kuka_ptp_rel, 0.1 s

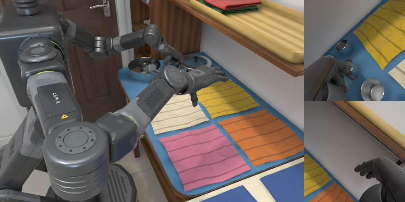R joints 90 85 -95 128 -144 29 -125, 478 -280 1022, 47 17 -86, 81 29 50, 96, tips 15 -12 123, 21 106 124, 4 106 125, -13 107 122, -28 104 102. L joints 42 24 -38 95 24 -80 33, 560 143 852, 0 -1 -100, -100 10 0, 41, tips 15 -8 124, 15 -85 125, 6 -44 74, -10 -40 66, -21 -39 59. Torso joints 292. Base. Camera 105 -822 1470, 26 75 -61, 94 -35 -3

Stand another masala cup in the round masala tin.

L: PTP_REL {A1 0.14, A2 -0.93, A3 -0.30, A4 -0.28, A5 -1.53, A6 -0.64, A7 1.58}
L: GRIP(41.3)
